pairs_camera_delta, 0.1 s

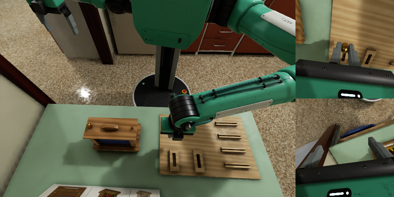R -341 -274 558, 2 53 85, 97 20 -15, 110. L 102 145 561, 2 53 85, 100 3 -4, 17. Base. Camera 656, -2 -53 -85

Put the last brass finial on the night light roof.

R: position x=-1 y=+1 z=+0 | L: position x=-41 y=-19 z=-26 rotation rx=+0.0 ry=+0.0 rz=+0.0 grip=-17 | base forward=+0 left=+0 turn_left=+0.0
